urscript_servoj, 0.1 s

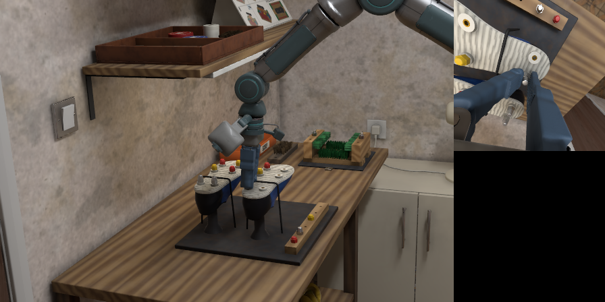R joints 5 50 82 3 44 0, 693 -50 989, 8 3 -100, 13 99 4, 13. Torso joints 303. Camera 476 1542 1557, 16 -94 -29, -99 -15 -5
servoj([0.0908, 0.8761, 1.4248, 0.0599, 0.7597, 0.0025])
rq_move(219)
set_torso([0.303])

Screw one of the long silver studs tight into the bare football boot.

servoj([0.0931, 0.8708, 1.4428, 0.0644, 0.7126, 0.5214])
rq_move(231)
